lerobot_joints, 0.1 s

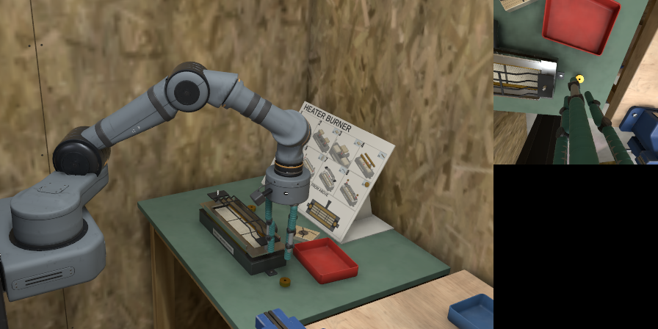R joints -47 78 48 72 -19 71 -103, 559 -115 98, 0 0 -100, 80 -60 -1, 39. Torso joints 798. Base. Camera -110 -1090 826, 46 79 -40, 87 -49 3
{"j1.pos": -47.4, "j2.pos": 77.8, "j3.pos": 48.3, "j4.pos": 72.0, "j5.pos": -19.4, "j6.pos": 70.5, "j7.pos": -103.2, "grip.pos": 30, "t1.pos": 798.2, "forward.pos": 0.0, "left.pos": 0.0, "turn_left.pos": 0.0}

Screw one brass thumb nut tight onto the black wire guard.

{"j1.pos": -47.3, "j2.pos": 79.2, "j3.pos": 52.9, "j4.pos": 72.3, "j5.pos": -17.0, "j6.pos": 63.6, "j7.pos": -104.4, "grip.pos": 30, "t1.pos": 798.2, "forward.pos": 0.0, "left.pos": 0.0, "turn_left.pos": 0.0}
